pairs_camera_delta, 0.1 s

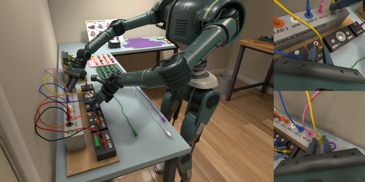R -364 -10 943, -35 92 -20, -87 -24 43, 22. L -218 60 896, -66 52 55, 33 -46 82, 22. Base. Camera 1365, 0 -88 -48

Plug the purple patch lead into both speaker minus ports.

R: position x=+1 y=-6 z=-2 | L: position x=+2 y=-2 z=-2 | base forward=+0 left=+0 turn_left=+0.0
